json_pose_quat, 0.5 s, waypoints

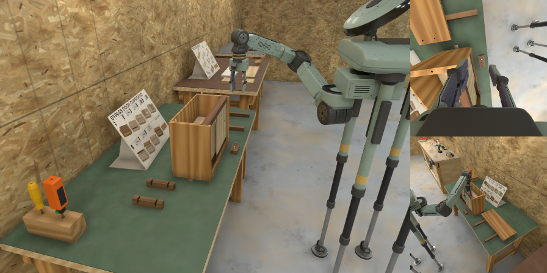R 658 -153 311, 0 0 -100, -97 26 0, 45. Base. Camera 579 1238 731, 16 -88 -45, -99 -17 -2
{"arm": {"position": [0.658, -0.153, 0.311], "rotation": [0.002, 0.609, -0.793, 0.000], "gripper": 0.045}, "base": [0.000, 0.000, 0.000]}

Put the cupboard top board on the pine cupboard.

{"arm": {"position": [0.659, -0.152, 0.311], "rotation": [0.002, 0.609, -0.793, 0.002]}, "base": [-0.079, -0.065, -0.143]}
